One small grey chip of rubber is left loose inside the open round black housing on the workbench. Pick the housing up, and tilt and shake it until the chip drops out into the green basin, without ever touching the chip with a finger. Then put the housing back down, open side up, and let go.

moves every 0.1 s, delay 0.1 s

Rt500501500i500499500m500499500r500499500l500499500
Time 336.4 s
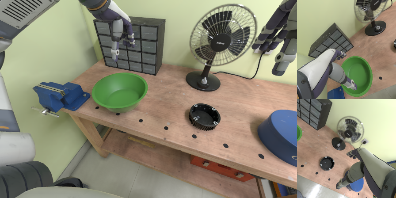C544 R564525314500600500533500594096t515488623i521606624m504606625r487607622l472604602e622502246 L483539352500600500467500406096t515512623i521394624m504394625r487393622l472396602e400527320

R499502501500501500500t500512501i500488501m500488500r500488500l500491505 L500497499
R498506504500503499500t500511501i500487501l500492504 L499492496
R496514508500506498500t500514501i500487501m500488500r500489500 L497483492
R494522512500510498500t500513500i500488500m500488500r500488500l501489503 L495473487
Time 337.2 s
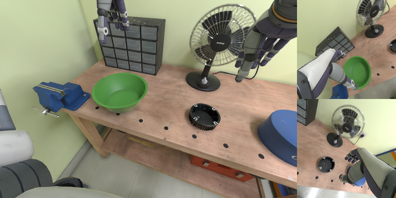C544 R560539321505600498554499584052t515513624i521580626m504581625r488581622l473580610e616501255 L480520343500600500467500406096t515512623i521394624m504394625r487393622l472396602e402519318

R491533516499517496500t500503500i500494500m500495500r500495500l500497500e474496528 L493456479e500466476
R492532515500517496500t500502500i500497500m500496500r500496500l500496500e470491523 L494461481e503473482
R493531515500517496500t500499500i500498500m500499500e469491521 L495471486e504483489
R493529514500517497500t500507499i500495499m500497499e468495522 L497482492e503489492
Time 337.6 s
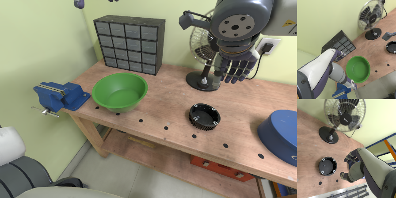C544 R557554328510599496574495567038t515519625i521572626m504573625r488573622l473575609e605498267 L477502335500600500467500406096t515512623i521394624m504394625r487393622l472396602e402506309

R493528513499517497500t500501500i500499500m500499500e466495520 L498491497e501493494
R494528512499517496500t500507499i500497499m500498499e467499521
R495526510500517496500t500499500i500502500m500501500e471506523
R495526509500517496500i500502500 L500500500
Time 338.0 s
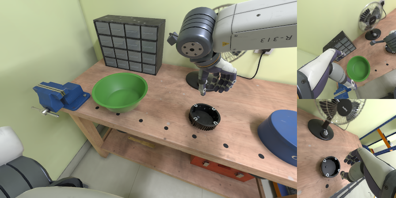C544 R554566334514599492588491547030t515524624i521569625m504571625r488572622l473574609e590497276 L476499333500600500467500406096t515512623i521394624m504394625r487393622l472396602e403502307

R496525509500517496500m500501501
R496525508499516496500
R497523506499516497500
R497522505500517497500
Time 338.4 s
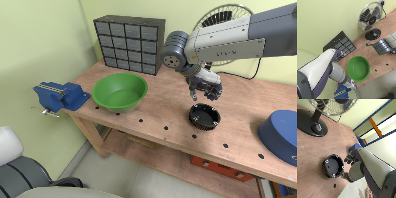C544 R552577337517598487596486523034t515522624i521571625m504572626r488572622l473574609e580503286 L476499333500600500467500406096t515512623i521394624m504394625r487393622l472396602e403502307

R498520504500516496500e490526518
R499518503500515496500e496530518
R500515502499513497500e498526514
R500512501499510498500e497519510
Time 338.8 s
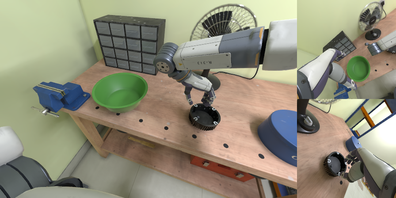C544 R552585338518597483598481500034t515522624i521571625m504572626r488572622l473574609e575514294 L476499333500600500467500406096t515512623i521394624m504394625r487393622l472396602e403502307

R500508500500507499500
R499505500500505499500
hold
R500501500
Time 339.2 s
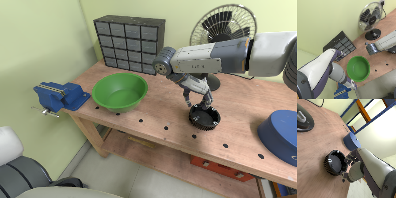C544 R552588339519596480597479490034t515522624i521571625m504572626r488572622l473574609e574519297 L476499333500600500467500406096t515512623i521394624m504394625r487393622l472396602e403502307

hold
hold
R500501501
R500504504
R501509507
